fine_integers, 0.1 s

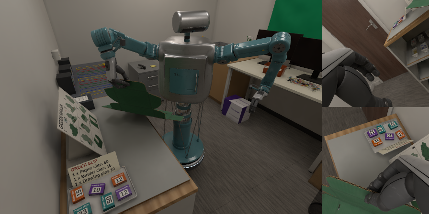R 563 -228 1158, -47 45 -76, 79 -17 -59, 0, tips 15 37 124, 22 48 125, 4 52 125. L 249 450 891, 37 -18 -91, -83 38 -42, 50, tips 15 -14 125, 21 -79 126, 4 -79 125. Base. Camera 1246 100 1493, -82 -20 -54, -22 97 -1
56344,-22785,115831,-19791,-14162,1664,0,1519,3703,12420,2174,4794,12489,424,5184,12483,24903,45021,89125,-15444,24188,-5331,4992,1497,-1415,12455,2069,-7899,12584,393,-7915,12548,0,0,0

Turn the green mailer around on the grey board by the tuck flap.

56145,-26727,115731,-20907,-12357,877,0,2207,6605,11021,1835,3025,11633,483,4291,11993,24905,45010,89147,-15442,24185,-5325,5035,1511,-1416,12460,2065,-7895,12586,397,-7903,12493,-5,-16,-3
